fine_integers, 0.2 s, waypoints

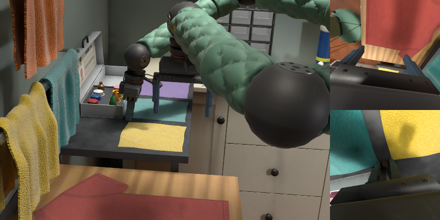R 823 -346 18, 10 0 -99, 0 100 0, 26. L 620 160 252, 0 0 -100, 100 0 0, 110. Base. Camera 562 1331 708, 8 -93 -37, -99 -10 4
82339,-34561,1793,37,30390,64,2583,62017,16041,25170,-22206,-22185,47,11000,0,0,0

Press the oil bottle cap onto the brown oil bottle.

82140,-34581,1793,36,30389,54,0,62014,16039,25172,-22332,-22252,-25,11000,-1,0,-1
